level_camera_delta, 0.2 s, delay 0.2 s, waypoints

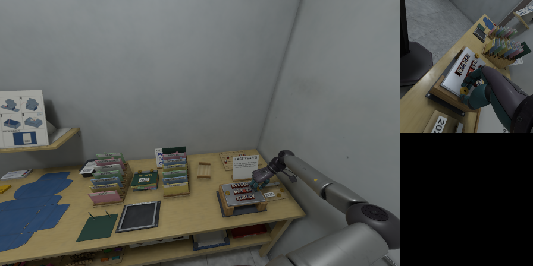R 333 679 472, 1 100 -1, -99 1 -15, 16, tips 15 32 124, 24 62 125, 6 63 125, -10 43 56, -22 42 51. Base. Camera 786, 0 54 84, 100 0 0

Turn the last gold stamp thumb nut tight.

R501499499502622501485t504513496i498490497m499494498r500500500l501500501 B501499500
